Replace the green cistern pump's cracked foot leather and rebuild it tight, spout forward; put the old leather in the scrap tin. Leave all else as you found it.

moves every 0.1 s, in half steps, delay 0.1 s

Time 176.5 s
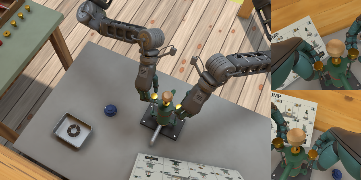C564 R511740358526596485450500413026t515526624i523568625m506566624r490541566e447725444 L534739346473596513543500590026t513473624i524433625m507432625r490459566e638721396

Ri500497500m500502501 L500500502
hold
Rt500495500i500504500m500505500 L500502502500500502500t500505500i500495500m499496500
R500500502499496496500i500505500 L502502500501498506500m499495500
R498502500498492490500i500506500 L502502500502494510500
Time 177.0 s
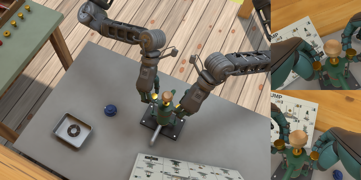C564 R511740358526595485450500413030t515524624i523567625m506570625r490541566e447725445 L534739347472595513543500590031t515476624i524430625m506430625r490459566e639721397

R494502499497486484500 L504502501505490517500m500499500
R494502499496482478500 L504502501506488523500
R494504499495480474500 L506502501505486528500
R494504499495478472500 L504504501506486529500
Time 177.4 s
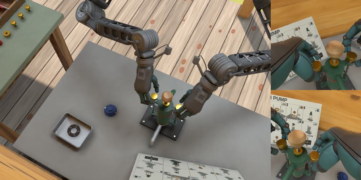C564 R511740358539591487460504408036t515521624i523572625m506573625r490541566e443728450 L534739347459590513536502593037t515479624i524428625m506427625r490459566e643724401

R494504499497476472500 L504504501508486531500
R496504499497478472500 L504504501508484531500
R496502499495478472500 L506504501508484531500e528514531
R496502499495478472500 L506506501506484531500
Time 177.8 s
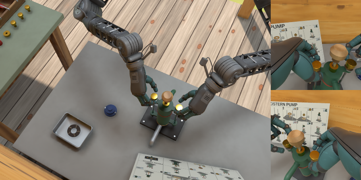C564 R511740358558581492476507403036t515521624i523572625m506573625r490541566e439732457 L534739347439578512524504597036t515479624i524428625m506427625r490459566e649728408

R493504497495478472500 L504504501506484531500
R495504497495478472500 L502506502508486531500
R496504499495478472500 L502506502508486531500
R498504498495476472500 L504506501506486529500
